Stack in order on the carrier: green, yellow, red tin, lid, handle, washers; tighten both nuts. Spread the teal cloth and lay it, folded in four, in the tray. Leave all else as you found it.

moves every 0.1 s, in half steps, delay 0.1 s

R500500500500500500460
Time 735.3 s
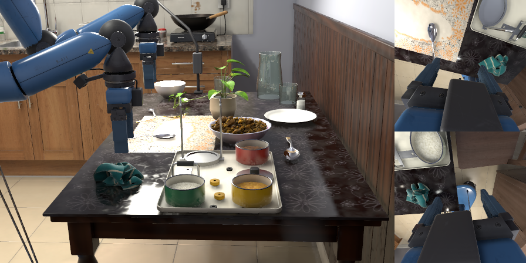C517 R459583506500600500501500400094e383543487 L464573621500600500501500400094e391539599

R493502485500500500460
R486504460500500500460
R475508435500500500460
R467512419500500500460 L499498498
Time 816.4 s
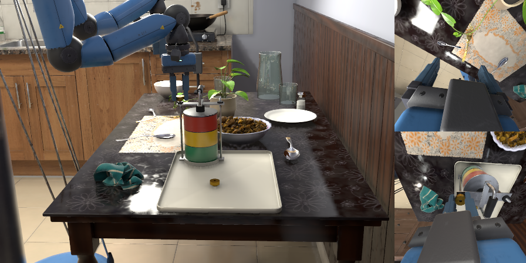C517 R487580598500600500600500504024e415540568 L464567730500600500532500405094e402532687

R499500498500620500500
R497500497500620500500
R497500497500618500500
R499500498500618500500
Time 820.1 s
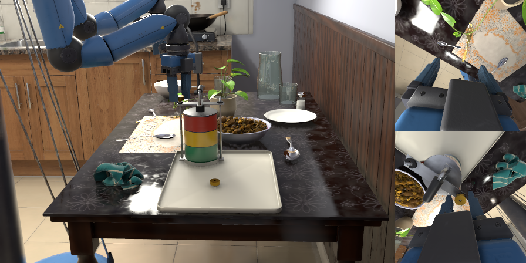C517 R487580598500600500436500423038e415540568 L464566730500600500531500405094e402532687

R499500498500382500500
R500500500500382500500
R500500500500382500500
R500498500500382500500
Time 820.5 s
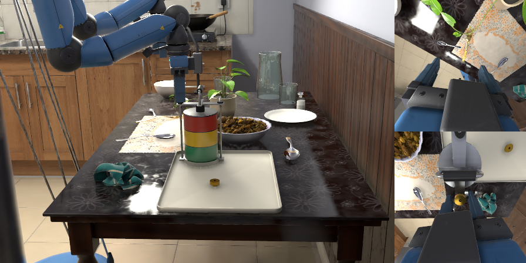C517 R487581598500600500520500402038e415540568 L464566730500600500531500405094e402532687

R500498500500382500500
R500500500500382500500
R500500500499382498500
R500500500499382498500
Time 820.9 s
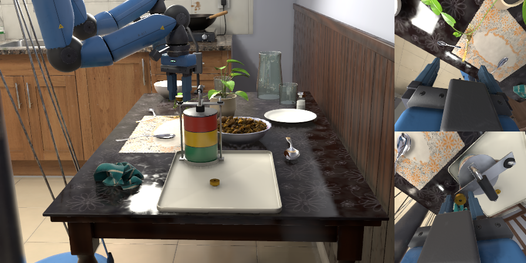C517 R487581598500600500589500455038e415540568 L464566730500600500531500405094e402532687

R497500500500382500500
R499500498498382501500
R500498500500382500500
R501498502500380500500
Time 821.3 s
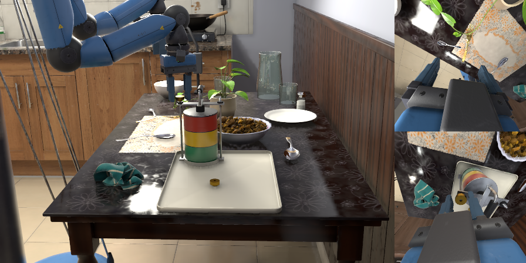C517 R487581598500600500591500541038e415540568 L464566730500600500531500405094e402532687

R500500500500380500500
R500500500500382500500
R499500498500382500500
R500500500500390500500
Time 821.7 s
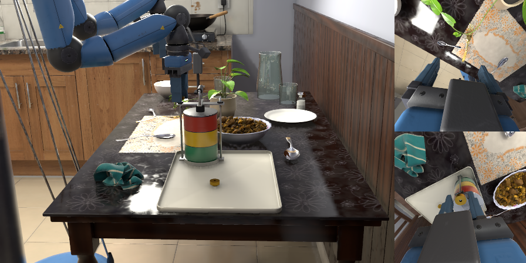C517 R487581598500600500524500597038e415540568 L464566730500600500531500405094e402532687

R500500500502432499500
R500498500502476499500
hold
hold
